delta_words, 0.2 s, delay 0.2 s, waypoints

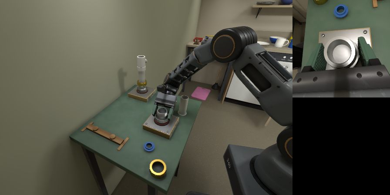R 68 444 518, -33 58 -75, -92 0 40, 66. Camera 513, -1 55 84, 100 1 0

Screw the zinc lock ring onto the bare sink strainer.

R right 1 down 1 tipaway 2 ccw 3 tipright 1 open 17
